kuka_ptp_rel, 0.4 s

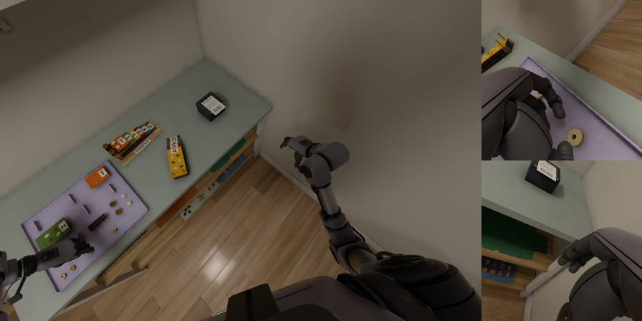R joints -7 17 133 18 -87 5, 410 -299 146, 0 0 -100, 99 15 0, 88, tips 15 -4 125, 25 98 125, 5 99 125, -11 40 66, -27 37 59. L joints 1 61 56 100 -88 -112, 293 630 30, 0 0 -100, -24 97 0, 15, tips 15 -25 109, 23 -67 110, 5 -43 75, -11 -40 66, -27 -38 60. Torso joints 557. Base. Head -17 69. Camera 213 -16 784, 34 -11 -93, -29 -96 0

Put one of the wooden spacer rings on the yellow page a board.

R: PTP_REL {A1 -0.06, A2 -0.16, A3 0.02, A4 -0.10, A5 0.00, A6 -0.09}
R: GRIP(87.9)
L: PTP_REL {A1 5.45, A2 -3.91, A3 -7.33, A4 -5.86, A5 -1.52, A6 -4.26}
L: GRIP(15.3)
